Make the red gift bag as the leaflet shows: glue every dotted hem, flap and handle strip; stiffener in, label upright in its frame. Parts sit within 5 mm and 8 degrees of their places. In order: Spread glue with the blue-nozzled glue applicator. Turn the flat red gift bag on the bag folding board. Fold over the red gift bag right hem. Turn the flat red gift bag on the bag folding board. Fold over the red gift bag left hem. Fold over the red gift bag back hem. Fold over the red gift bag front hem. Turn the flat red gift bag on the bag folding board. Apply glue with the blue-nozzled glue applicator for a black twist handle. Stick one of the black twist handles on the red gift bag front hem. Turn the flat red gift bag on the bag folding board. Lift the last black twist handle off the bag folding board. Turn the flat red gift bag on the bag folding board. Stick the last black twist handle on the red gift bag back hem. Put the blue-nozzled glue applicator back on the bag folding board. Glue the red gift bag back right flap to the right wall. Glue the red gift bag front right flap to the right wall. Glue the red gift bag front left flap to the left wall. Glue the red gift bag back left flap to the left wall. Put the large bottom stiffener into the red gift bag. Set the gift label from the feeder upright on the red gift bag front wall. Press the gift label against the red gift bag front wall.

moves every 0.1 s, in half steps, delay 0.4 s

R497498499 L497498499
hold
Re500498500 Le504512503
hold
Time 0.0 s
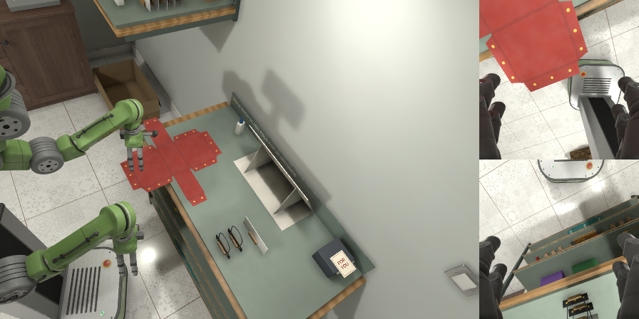C554 R443766339500600500487500599126t518426647i518574647m482574647r482426647e379731305 L429775442500600500513500401126t518574647i518426647m482426647r482574647e366734404

hold
L499498498
R499500498
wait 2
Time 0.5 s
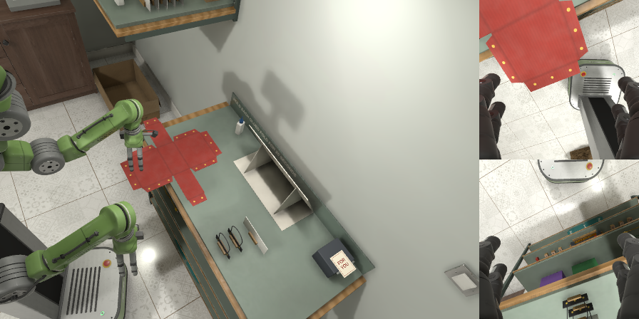C554 R443766339500600500486500599126t518426647i518574647m482574647r482426647e379731305 L429775442500600500513500401126t518574647i518426647m482426647r482574647e366735404

hold
B502505499
B508516497
B514530494
B519541492
B522549491
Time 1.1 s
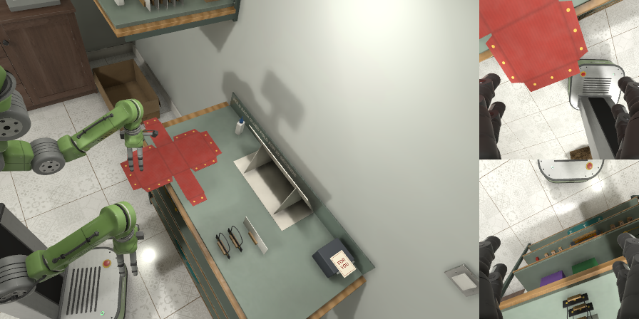C554 R443766339500600500487500599126t518426647i518574647m482574647r482426647e379731305 L429775442500600500513500401126t518574647i518426647m482426647r482574647e367735404

B524552491
B523550491
B520544492
B516534493
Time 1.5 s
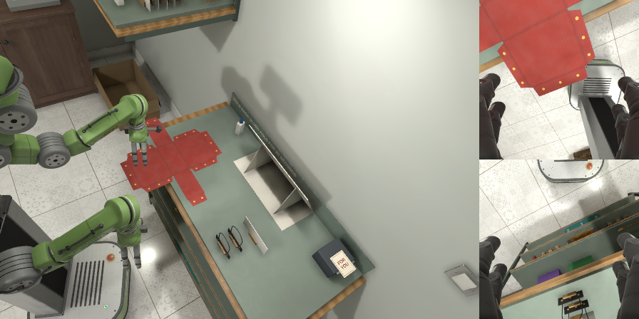C554 R445766347500600501488499599126t518426647i518574647m482574647r482426647e382731316 L434774451500600501512501401126t518574647i518426647m482426647r482574647e371735415

B510522495
B504509498
hold
hold
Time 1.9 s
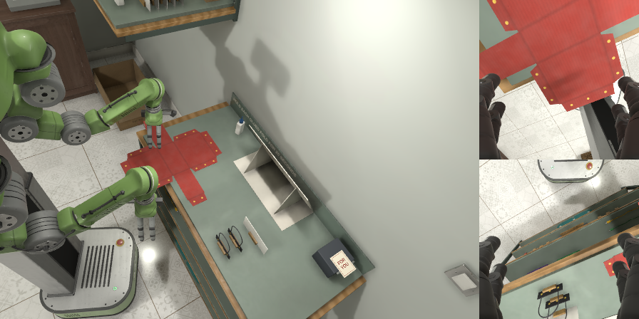C554 R454766370500600499491501600126t518426647i518574647m482574647r482426647e388731338 L445776474500600499509499400126t518574647i518426647m482426647r482574647e380735437

hold
hold
hold
hold
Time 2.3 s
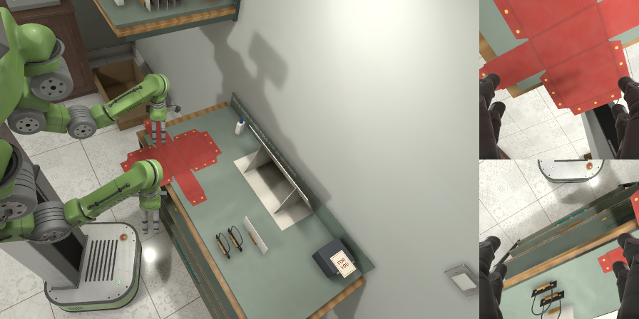C554 R455766374500600500492500600126t518426647i518574647m482574647r482426647e389731343 L447775478500600500508500400126t518574647i518426647m482426647r482574647e382735442

hold
hold
hold
R498500497 L498498497
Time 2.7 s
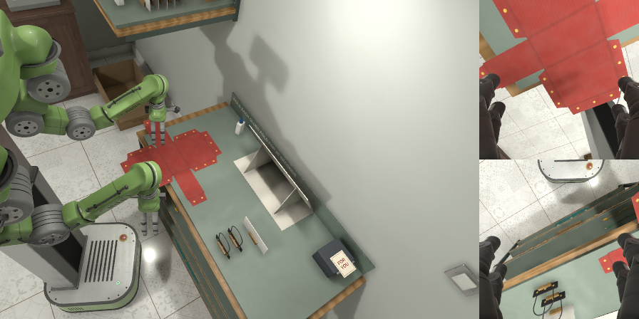C554 R455766373500600500491500600126t518426647i518574647m482574647r482426647e390731343 L447775478500600500508500400126t518574647i518426647m482426647r482574647e382735443

R499508498e500508500 L499508498e501508502
R500522500e500522500 L500522500e500522500
R498536501e500536500 L498536501e500536500
R498546501e500548500 L498546501e500546500
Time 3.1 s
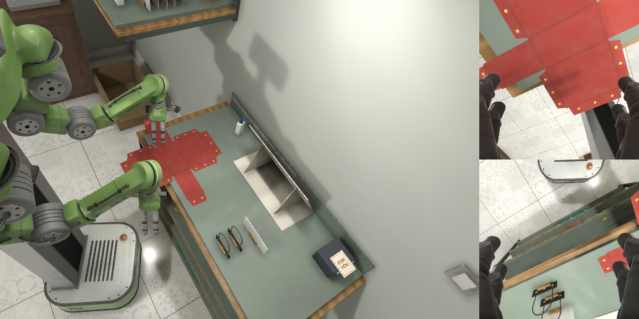C554 R455766374500600500491500600126t518426647i518574647m482574647r482426647e390731343 L447775478500600500508500400126t518574647i518426647m482426647r482574647e382735443

R497552499e500554500 L497554499e499550498
R498550497e500550500 L499550498e500550500
R498546497e500546500 L496544497e500546500
R497544499e500544500 L497542499e500544500
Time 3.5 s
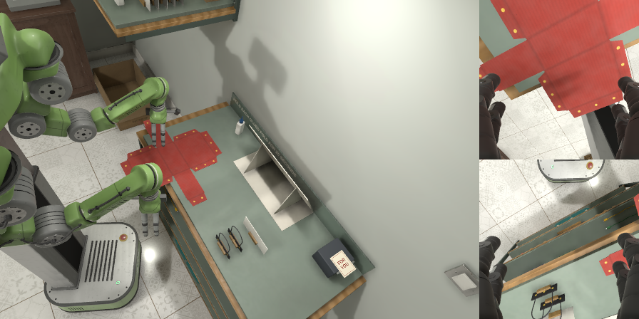C554 R455771374500600500492500600126t518426647i518574647m482574647r482426647e390735343 L447779478500600500508500400126t518574647i518426647m482426647r482574647e382739443

R497544499e500544500 L497542499e500544500
R497544499e500544500 L497544499e500544500
R497540499e500542500 L497540499e500544500
R497530499e500534500 L497530499e503536501
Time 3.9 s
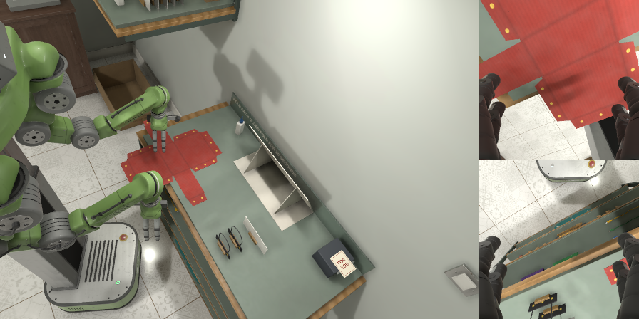C554 R455782374500600500491500600126t518426647i518574647m482574647r482426647e390746343 L447791478500600500508500400126t518574647i518426647m482426647r482574647e382750443

R497518499e503520501 L499516498e503524501
Le501508502
hold
R497498499
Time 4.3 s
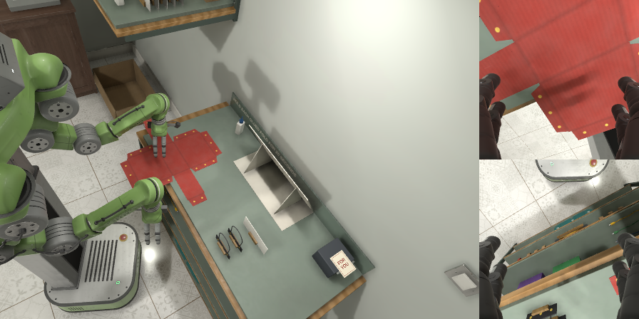C554 R455791374500600500492500600126t518426647i518574647m482574647r482426647e390756343 L447800478500600500508500400126t518574647i518426647m482426647r482574647e382760443

hold
Lt500499500i500501500m500501500r500499500
L516496507503508498500t500494500i500506500m500506500r500494500
L545492519506522494500t500488500i500512500m500512500r500488500e531502515
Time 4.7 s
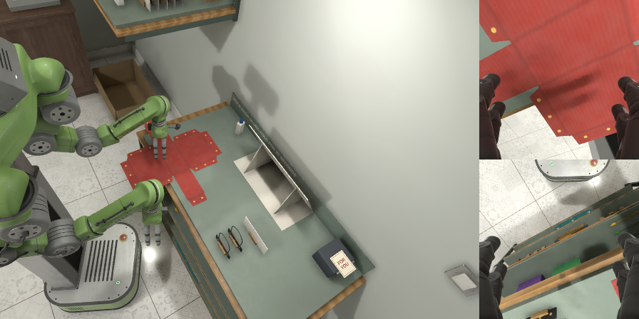C554 R455793374500600500492500600126t518426647i518574647m482574647r482426647e390758343 L447802478500600500508500400126t518574647i518426647m482426647r482574647e382762443

L570490527513538490500t500489500i500511500m500511500r500489500e546506520
L581490531518554488500t500491500i500511500m500511500r500489500
L581488531524564486500t500494500i500511500m500511500r500489500
L575486527527568487500t500495500i500511500m500511500r500489500
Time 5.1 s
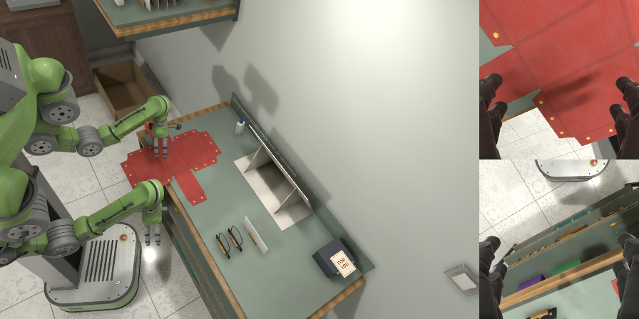C554 R455793374500600500491500600126t518426647i518574647m482574647r482426647e390758343 L450802479501600502504502400123t518570647i518430647m482430647r482570647e383763443

L565488523530568488500t500495500i500511500m500511500r500489500
L557490521534568491500t500493500i500511500m500511500r500489500
L552492519537568493500t500492500i500504500m500504500r500496500
L551492518539568497500t500492500i500504500m500504500r500496500
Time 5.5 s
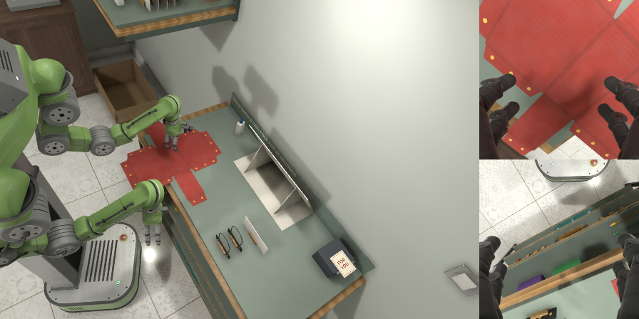C554 R455793374500600500492500600126t518426647i518574647m482574647r482426647e390758343 L467800486512598513465516408096t518557647i518445647m482445647r482555647e394766447

L549492518543566499500t500491500i500504500m500504500r500496500
L549492518544562501500t500501500i500506500m500506500r500494500
L549494518548560503500t500492499i500519497m500519497r500481497
L549492518550560507500t500498500i500500499m500500499r500500499
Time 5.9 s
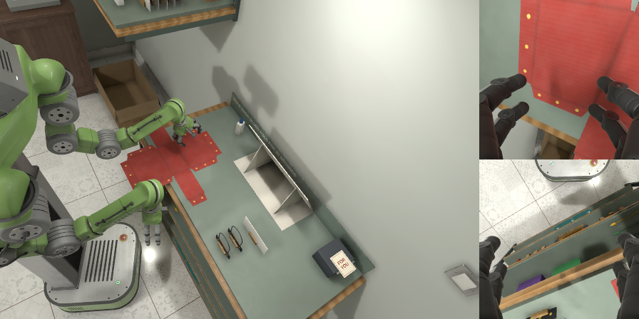C554 R455793374500600500491500600126t518426647i518574647m482574647r482426647e390758343 L480798491527593527427538442077t518549647i518455647m482455647r482545647e398772448

L552492519551558509500t500499500i500497500m500497500r500503500
L555492520553554509500t500501500i500491501m500491501r500509501
L561492523554552511500
L567492527555548513500t500499500
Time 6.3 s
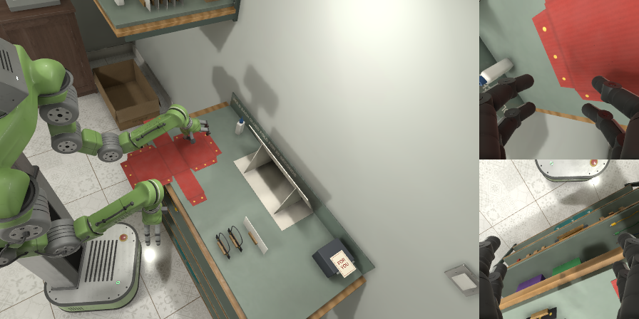C554 R455793374500600500492500600126t518426647i518574647m482574647r482426647e390758343 L492797495540582540411546495058t518542647i518467646m482467646r482533646e400776447

L573492528553542514500
L573490528548536512500
L566490525538528511500
L557490521527518508500
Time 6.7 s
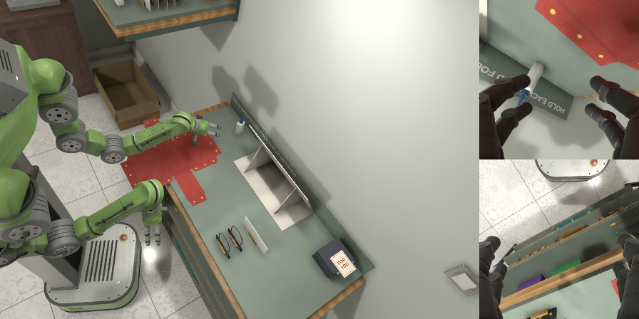C554 R455793374500600500491500600126t518426647i518574647m482574647r482426647e390758343 L505794501552569551416530545066t518542647i518459646m482459646r482540646e403778447

L537492514516510505500
L515496506507504501500
hold
hold
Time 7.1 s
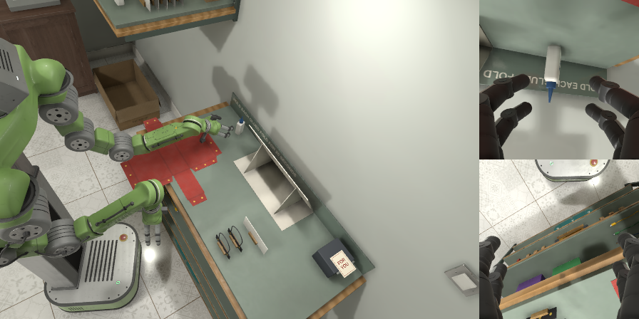C554 R455793374500600500491500600126t518426647i518574647m482574647r482426647e390758343 L521793507559557557428504569066t518541647i518459646m482459646r482541646e411776449

hold
hold
L523530517500496500500t500497500i500503500m500503500r500497500
L547558536500492500500t500491500i500509500m500509500r500491500
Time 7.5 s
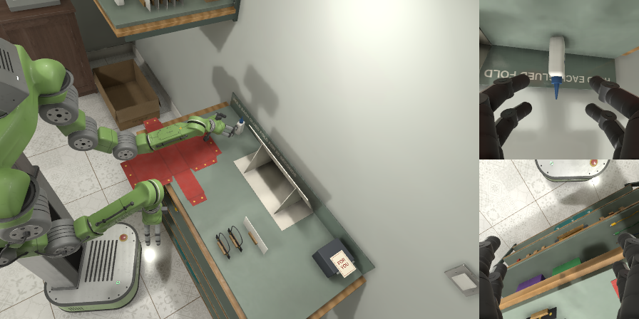C554 R455793374500600500491500600126t518426647i518574647m482574647r482426647e390758343 L524792508560554559430500572066t518541647i518459646m482459646r482541646e414775450

L553562542500492500500t500497500i500505500m500505500r500495500
L546554538500494500500t500489498i500516497m500516497r500484497
L539542533500494500500t500496500i500503500m500503500r500497500
L532532528t500494499i500507499m500507499r500493499
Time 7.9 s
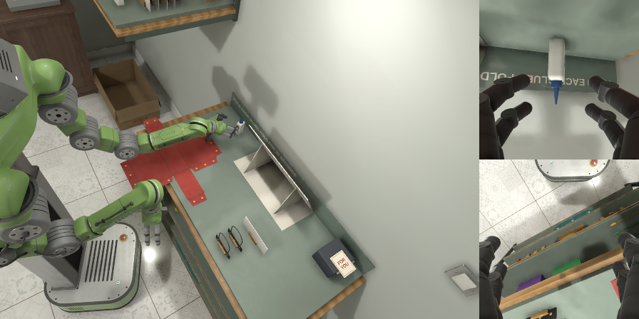C554 R455793374500600500492500600126t518426647i518574647m482574647r482426647e390758343 L528796511559555560429500570063t518539647i518460646m482460646r482540646e416774451

L523524524t500500501i500498501m500498501r500502501
L515518519
L512510514
L508506510
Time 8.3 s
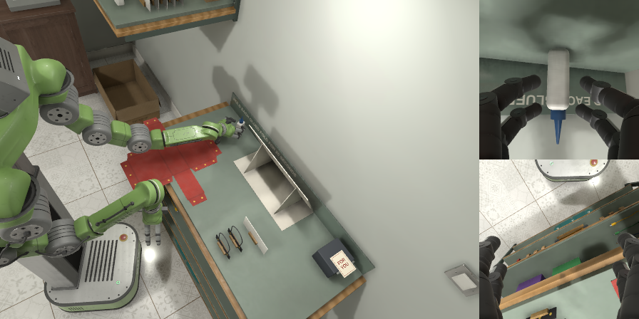C554 R455793374500600500492500600126t518426647i518574647m482574647r482426647e390758343 L538808519556555563425500566043t518530646i518471646m482471646r482529646e428767455

hold
hold
hold
hold
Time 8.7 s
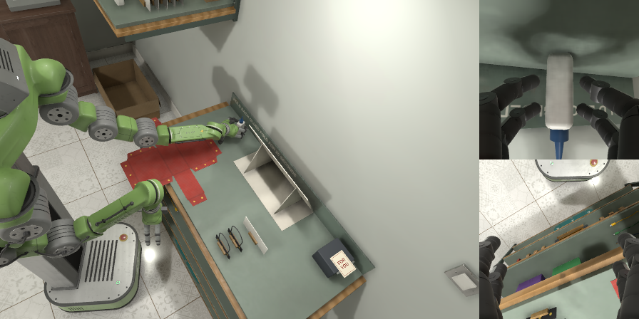C554 R455793374500600500491500600126t518426647i518574647m482574647r482426647e390758343 L542811523556555563425500566044t518530647i518470646m482470646r482530646e435761459

hold
hold
L497496499
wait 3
Lt500494500i500505501m500505501r500495501
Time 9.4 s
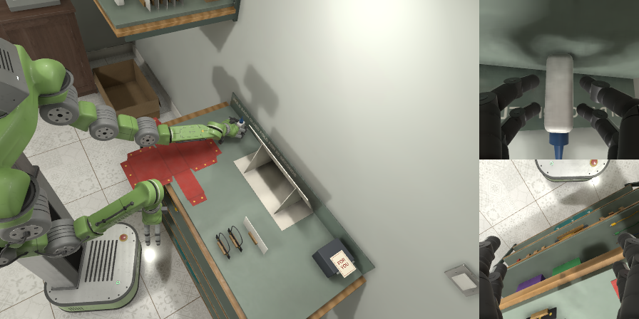C554 R455793374500600500492500600126t518426647i518574647m482574647r482426647e390758343 L542812523556555563425500567044t518530647i518470646m482470646r482530646e436760459

Lt500488500i500510501m500510501r500490501
Lt500494500i500505500m500505500r500495500
Lt500494498i500508498m500508498r500492498
Lt500490496i500515495m500514495r500486495
Lt500485494i500521492m500520492r500479492
Lt500487495i500520493m500519493r500481493
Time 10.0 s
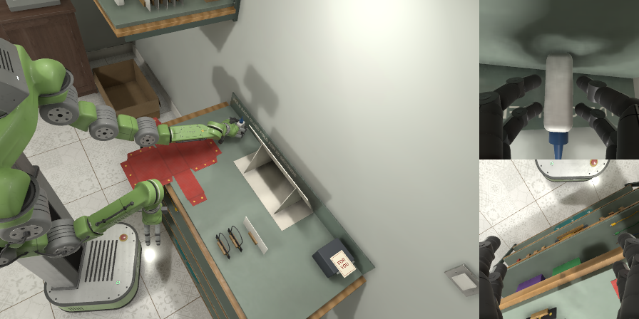C554 R455793374500600500491500600126t518426647i518574647m482574647r482426647e390758343 L542812523556555563425500567034t518524647i518474647m482474647r482526647e436760459

hold
Lm500518494
hold
L496494497
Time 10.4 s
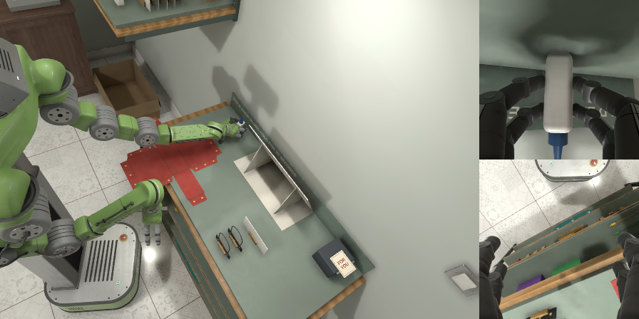C554 R455793374500600500491500600126t518426647i518574647m482574647r482426647e390758343 L542812523556555563425500567025t518520646i518479646m482480646r482521646e436760459

L496490497
L497482499
L499472498
L499460498
L496450497
L497452499
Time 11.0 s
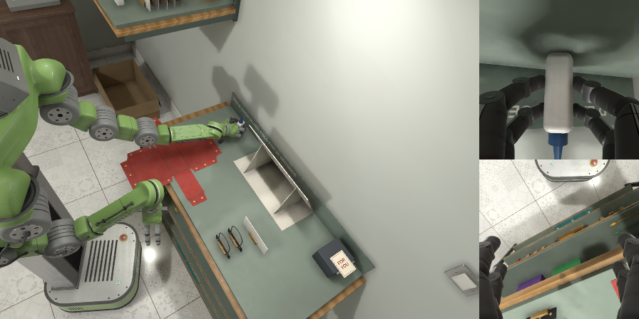C554 R455793374500600500491500600126t518426647i518574647m482574647r482426647e390758343 L542811523556555562425500567025t518520646i518479646m482480646r482521646e435761459

hold
L499492498
hold
hold
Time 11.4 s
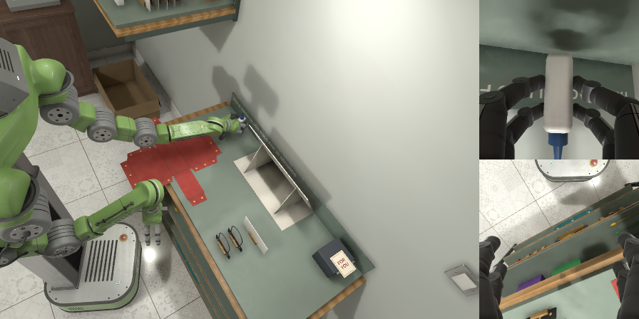C554 R455793374500600500491500600126t518426647i518574647m482574647r482426647e390758343 L542802523556555562425500567025t518520646i518479646m482480646r482521646e434761459

B496501498
B484503492
B468506485
B457509480
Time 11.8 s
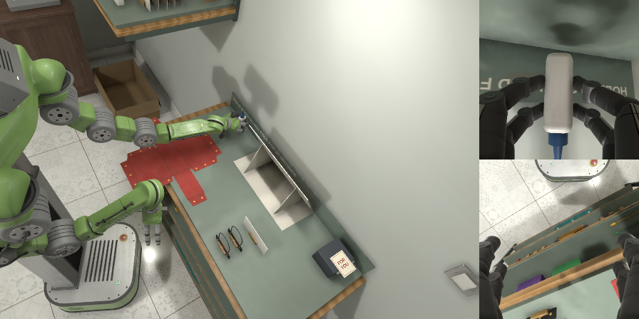C554 R455793374500600500491500600126t518426647i518574647m482574647r482426647e390758343 L542801523556555563425500567025t518520646i518479646m482480646r482521646e434761459

B455510478
B461508481
B475505488
hold
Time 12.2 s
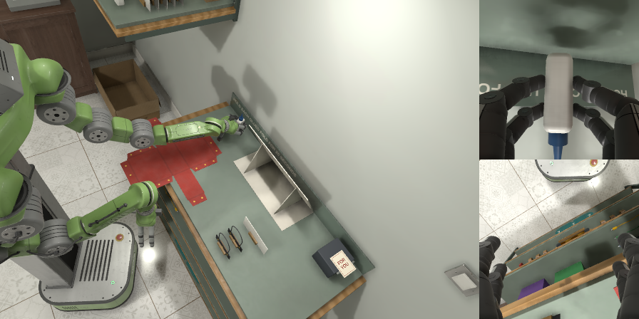C554 R447794372499600500495500600126t518426647i518574647m482574647r482426647e382758343 L539802518557555561427499569025t518520646i518479646m482480646r482521646e428761458

hold
hold
hold
hold
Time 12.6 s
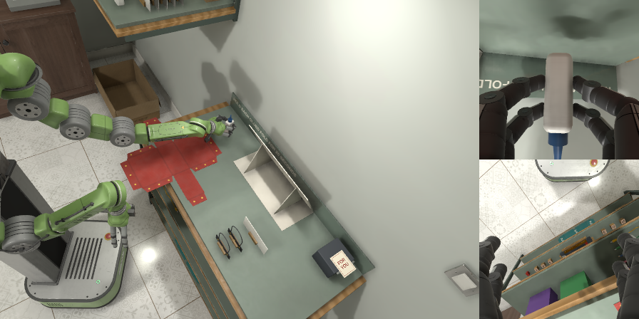C554 R428792370501600500499500600126t518426647i518574647m482574647r482426647e363758344 L526799512561554558431501572025t518520646i518479646m482480646r482521646e416761456

hold
hold
hold
hold
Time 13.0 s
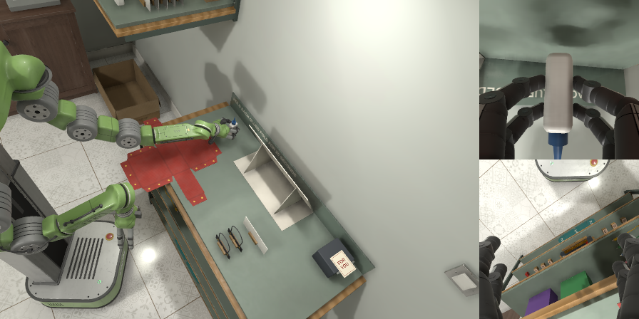C554 R433794370499600500499500600126t518426647i518574647m482574647r482426647e364758344 L531802512560555558431499572025t518520646i518479646m482480646r482521646e417761456

hold
R520524470488478500500 L484490468508506507500
R539546442476454497500 L467480436517514514500
R549556427472444499500 L459478413526522522500
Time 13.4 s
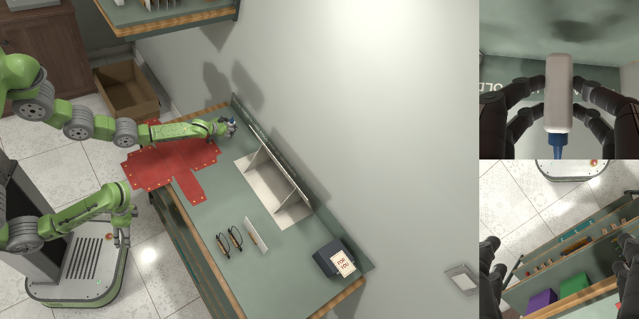C554 R430793370500600500499500600126t518426647i518574647m482574647r482426647e363758344 L528801512560555558431500572025t518520646i518479646m482480646r482521646e416761456

R552554425470442500500 L457474402537526530500
R559554421469440501500 L457476398544532538500
R565552418466438501500 L458478404548536542500
R566544417463436502500 L461480414550536545500
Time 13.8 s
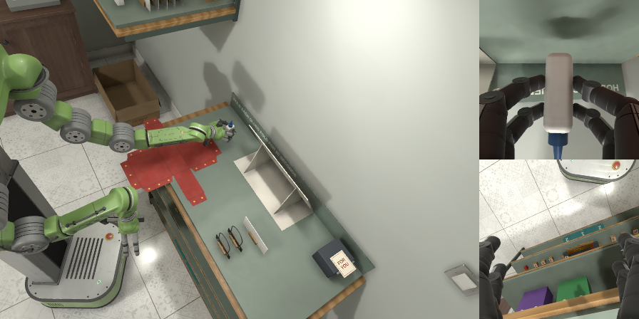C554 R437800362501599489478511597126t518426647i518574647m482574647r482426647e366760345 L525799504561554558436489576025t518520646i518479646m482480646r482521646e412765453

R566536417460434506500 L465482421550536545500
R571528417456434508500 L467482429550536545500
R572520419453434510500 L469484432551536547500
R569510423451436511500 L470484434551536547500
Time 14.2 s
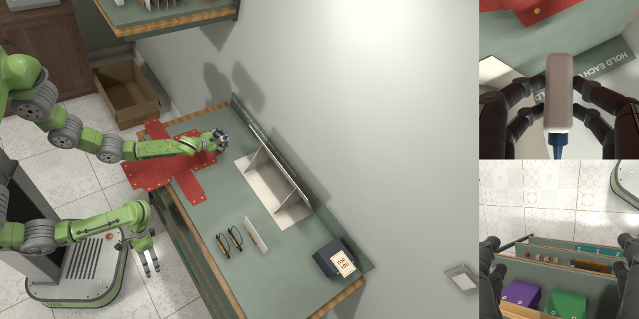C554 R450811345508595468439530573126t518426647i518574647m482574647r482426647e371764345 L516795483560552561464450579025t518520646i518479646m482480646r482521646e403772443

R569504427449438512500 L471484436550536548500
R568496433448442513500 L473484439550534548500
R567488440447444516500 L473484439550534548500
R565480448445444517500 L473486439550532548500
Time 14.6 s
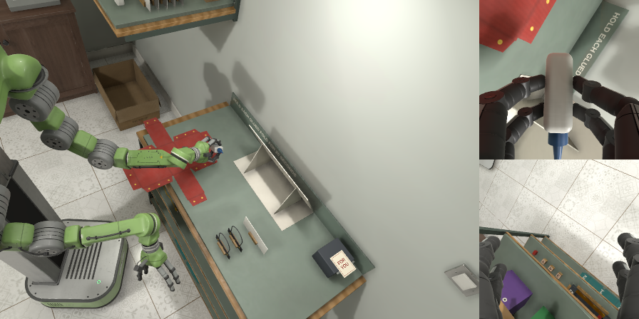C554 R466817326521582447411539525126t518426647i518574647m482574647r482426647e376767346 L510791468560549563506418557025t518520646i518479646m482480646r482521646e397774437

R562476454443446518500 L472486438550532548500
R558472465439448518500 L471484436550532548500
R558466472439450518500 L469484432548532549500
R555464483437452519500 L466482427548530549500
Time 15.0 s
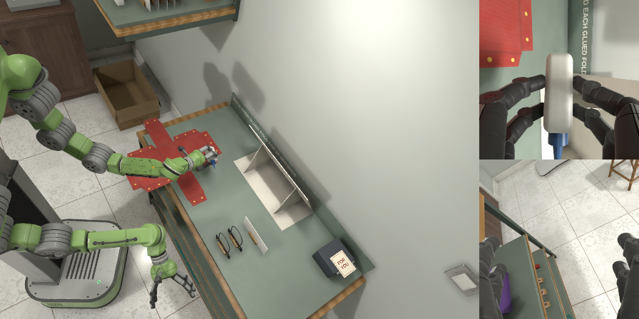C554 R481815312538563432407526473126t518426647i518574647m482574647r482426647e380769345 L504788455560546565547414518025t518520646i518479646m482480646r482521646e393774432

R552462491437454519500 L464482422548530549500
R547464502435456520500 L461480414547528547500
R544462512434456521500 L458478409544526546500
R539466524434458521500 L460478412537520539500
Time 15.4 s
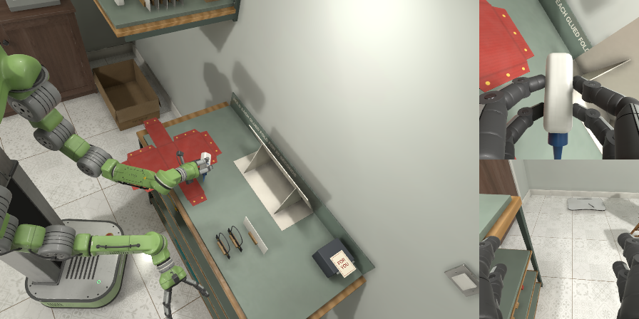C554 R495809305557539427423493436126t518426647i518574647m482574647r482426647e383771344 L498785441560543568574437475025t518520646i518479646m482480646r482521646e390774427

R534470532433460519500 L466482423528516530500
R529474541432462517500 L472484433520512523500
R525480545433462519500 L474486446514508517500
R519484551433464519500 L484490468507504508500
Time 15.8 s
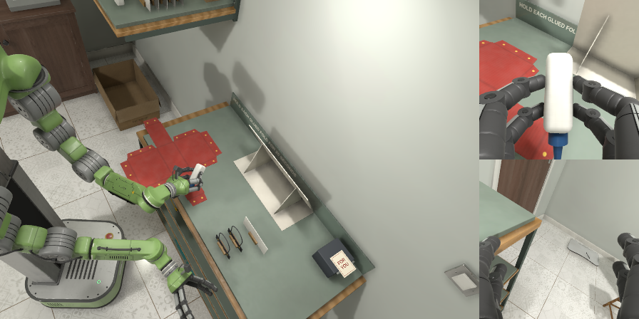C554 R505801306575516436450449430126t518426647i518574647m482574647r482426647e383772343 L490781422559540570580479444025t518520646i518479646m482480646r482521646e389772420

R514492554431464520500
R509496557430466518500 L497498502500500500500
R503502560430468518500 L497500504
R496512559431468520500
